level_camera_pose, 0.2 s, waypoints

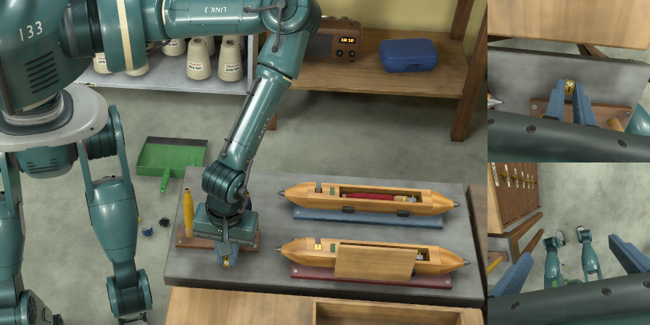R -426 761 668, 0 100 0, -98 0 -20, 110. L -27 1061 804, 1 100 0, -98 1 22, 13. Base. Camera 1083, 0 71 71, 100 0 0
R394690417500600500402500480110 L493765451501600500402501522013 B500500500

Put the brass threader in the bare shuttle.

L493761451501600500401501517000
